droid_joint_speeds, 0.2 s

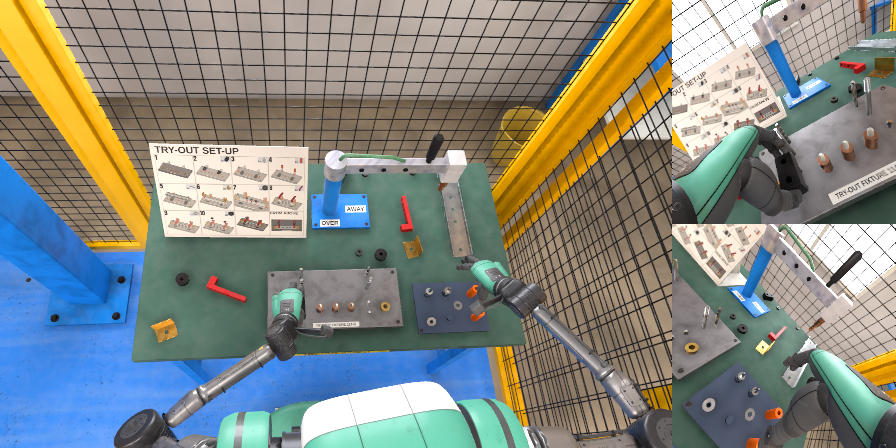R joints 51 96 -64 125 69 -41 25, 410 -339 189, 0 0 -100, 97 24 0, 96, tips 15 -12 123, 23 106 124, 6 106 125, -10 40 66, -21 39 59. L joints 15 47 -50 127 3 -66 70, 403 102 84, 15 -17 -97, -99 -2 -15, 51, tips 15 -13 125, 23 -78 126, 6 -78 125, -10 -43 56, -22 -42 51. Torso joints 380. Base. Camera 35 127 1336, 44 -10 -89, -6 -99 8

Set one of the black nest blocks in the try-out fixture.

[0.00, 0.01, 0.00, 0.01, 0.00, 0.01, 0.00, 0.00, 0.000, 0.000, 0.000, 0.000, 0.000, 0.000, 0.000, 0.000, 0.000, 0.000, 0.000, 0.000, 0.000, 0.000, 0.000, 0.06, -0.12, -0.08, -0.19, 0.01, 0.12, -0.08, 0.63, 0.000, 0.000, 0.000, 0.000, 0.000, 0.000, 0.000, 0.000, 0.000, 0.000, 0.000, 0.000, 0.000, 0.000, 0.000, 0.000, 0.000, 0.000, 0.00]
